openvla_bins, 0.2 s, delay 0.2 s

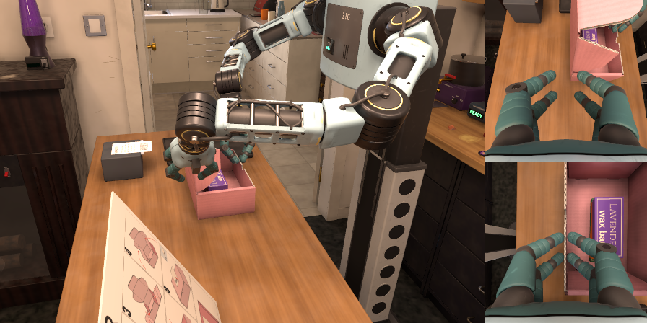R -13 -8 1114, 12 99 0, -96 11 -24, 3, tips 18 -10 130, 19 9 131, -19 8 130, -19 -11 131. L -113 15 848, -17 39 90, 97 -11 23, 29, tips 18 23 131, 19 -22 131, -19 -22 131, -19 21 131. Base. Camera 570, 1 -89 -45

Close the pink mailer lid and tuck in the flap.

122 97 108 142 123 152 31 128 128 128 128 128 128 128 128 128 128 128 128 115 108 154 120 130 125 85 128 128 128 128 129 128 128 128 128 128 128 128 128 128 128
